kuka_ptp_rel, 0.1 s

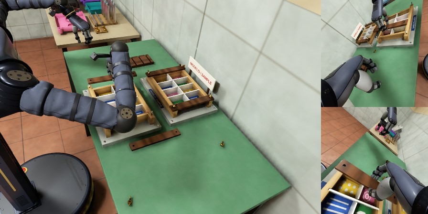R joints 66 37 -62 110 82 -72 -9, 473 -43 134, 0 0 -100, 25 97 0, 31, tips 15 21 124, 24 68 126, 6 68 125, -10 42 56, -22 42 51. L joints 83 77 -76 117 102 -62 -18, 460 271 172, 0 0 -100, -57 82 0, 30, tips 15 -24 124, 24 -70 125, 6 -69 125, -10 -40 66, -22 -39 60. Torso joints 655. Base. Camera 68 -884 801, 48 55 -68, 80 -60 9

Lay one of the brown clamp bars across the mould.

R: PTP_REL {A1 -0.29, A2 -1.31, A3 -0.46, A4 -0.86, A5 -0.23, A6 0.28, A7 -0.78}
R: GRIP(16.8)
